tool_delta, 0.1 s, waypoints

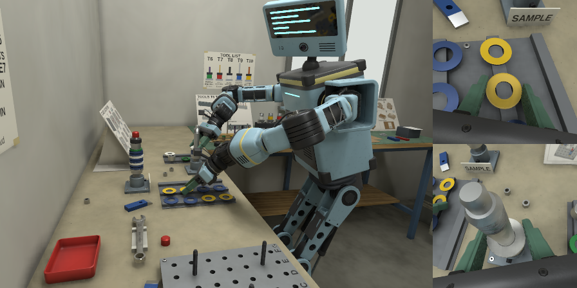R -77 347 1234, -57 70 -42, -59 0 81, 50. L -91 439 987, -71 70 8, 11 0 99, 49. Base. Camera 463, 1 26 97, 100 -4 0

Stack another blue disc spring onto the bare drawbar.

R499500501500500500517 L500499500500500499487 B501500500
